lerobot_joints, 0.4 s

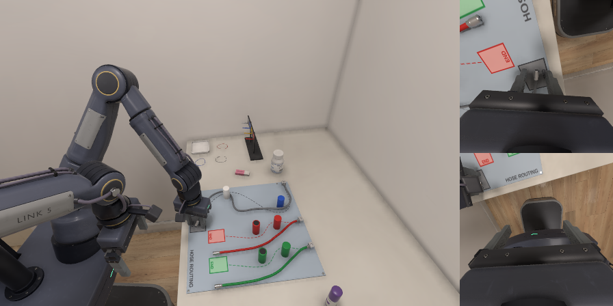R joints -45 26 7 106 -17 66 60, 306 40 181, 0 0 -100, 0 -100 0, 110. L joints 14 31 13 116 -43 42 -71, 407 229 14, 0 0 -100, -97 24 0, 40. Torso joints 424. Camera 576 -258 713, -7 78 -62, 100 5 -4
{"right_j1.pos": -44.9, "right_j2.pos": 25.8, "right_j3.pos": 6.5, "right_j4.pos": 105.5, "right_j5.pos": -16.8, "right_j6.pos": 65.8, "right_j7.pos": 60.4, "right_grip.pos": 100, "left_j1.pos": 13.6, "left_j2.pos": 30.9, "left_j3.pos": 13.4, "left_j4.pos": 115.7, "left_j5.pos": -42.9, "left_j6.pos": 41.6, "left_j7.pos": -71.4, "left_grip.pos": 36, "t1.pos": 424.0}

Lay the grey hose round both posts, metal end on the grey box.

{"right_j1.pos": -44.9, "right_j2.pos": 25.8, "right_j3.pos": 6.5, "right_j4.pos": 105.5, "right_j5.pos": -16.8, "right_j6.pos": 65.8, "right_j7.pos": 60.4, "right_grip.pos": 100, "left_j1.pos": 14.0, "left_j2.pos": 24.3, "left_j3.pos": 17.0, "left_j4.pos": 114.4, "left_j5.pos": -37.0, "left_j6.pos": 48.9, "left_j7.pos": -75.8, "left_grip.pos": 36, "t1.pos": 424.0}
